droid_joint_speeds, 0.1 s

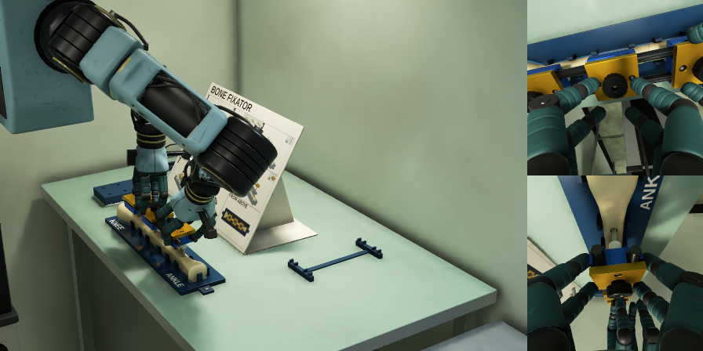R joints 45 48 -93 113 -115 37 63, 301 -26 90, -4 59 -81, -100 -1 5, 48, tips 19 -31 131, 19 33 131, -19 29 131, -19 -28 130. L joints 62 34 -104 118 -121 77 -11, 280 77 112, -8 1 -100, -20 -98 0, 31, tips 19 23 131, 19 -24 131, -19 -19 130, -19 19 130. Torso joints 909. Base. Camera -315 -1367 795, 48 79 -37, 85 -52 0

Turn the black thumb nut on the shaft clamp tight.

[0.00, 0.00, 0.00, 0.00, 0.00, 0.00, 0.00, 0.70, 0.000, 0.000, 0.000, 0.000, 0.000, 0.000, 0.000, 0.000, 0.000, 0.000, 0.000, 0.000, -0.04, 0.04, 0.08, 0.08, 0.00, 0.06, 0.38, 0.70, 0.000, 0.000, 0.000, 0.000, 0.000, 0.000, 0.000, 0.000, 0.000, 0.000, 0.000, 0.000, 0.000, 0.000, 0.000, 0.00]
